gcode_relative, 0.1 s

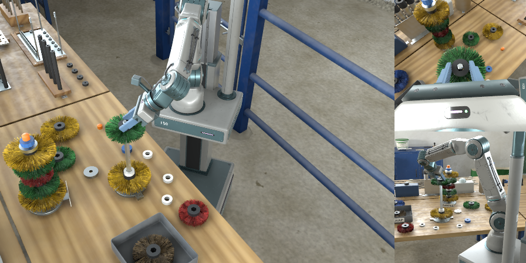R 563 -48 1098, 15 -69 -71, -97 -23 1, 42. Base. Camera 1478 436 1944, -73 -20 -65, -30 95 5

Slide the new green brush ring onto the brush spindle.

G91 G1 X0.1 Y-0.1 Z-11.6 A0.0 B0.0 C0.0 S32.4
